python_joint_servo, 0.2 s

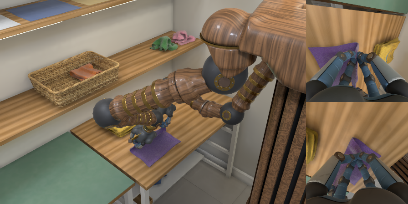R joints -50 21 53 81 -16 -89 -168, 666 -126 95, 8 0 -100, -97 25 -7, 0, tips 0 -11 176, 11 -3 180, -2 9 180, -10 -3 180. L joints 31 64 -129 93 19 -58 -33, 667 92 92, 52 0 -86, 61 70 37, 0, tips 0 9 180, 12 -1 180, 2 -10 183, -11 1 182. Torso joints 580. Base. Camera -294 917 1196, 59 -59 -55, -72 -69 -3
right.servo_j([-0.867, 0.369, 0.923, 1.417, -0.285, -1.560, -2.935])
right.gripper.move(0.000)
right.move_thumb(0.000, -0.011, 0.176)
right.move_index(0.011, -0.003, 0.180)
right.move_middle(-0.002, 0.009, 0.180)
right.move_ring(-0.010, -0.003, 0.180)
left.servo_j([0.542, 1.123, -2.253, 1.624, 0.333, -1.014, -0.580])
left.gripper.move(0.000)
left.move_thumb(0.000, 0.009, 0.180)
left.move_index(0.012, -0.001, 0.180)
left.move_middle(0.002, -0.010, 0.183)
left.move_ring(-0.011, 0.001, 0.182)
torso.move(0.580)
base.move(0.000, 0.000, 0.000)

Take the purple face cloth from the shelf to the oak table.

right.servo_j([-0.907, 0.311, 0.917, 1.457, -0.242, -1.583, -2.951])
right.move_thumb(0.000, 0.016, 0.157)
right.move_index(-0.036, 0.000, 0.140)
right.move_middle(0.000, -0.037, 0.140)
right.move_ring(0.036, 0.000, 0.140)
left.servo_j([0.584, 1.066, -2.307, 1.672, 0.139, -1.090, -0.480])
left.move_thumb(0.000, -0.026, 0.154)
left.move_index(-0.035, 0.000, 0.140)
left.move_middle(0.000, 0.042, 0.139)
left.move_ring(0.038, 0.000, 0.138)
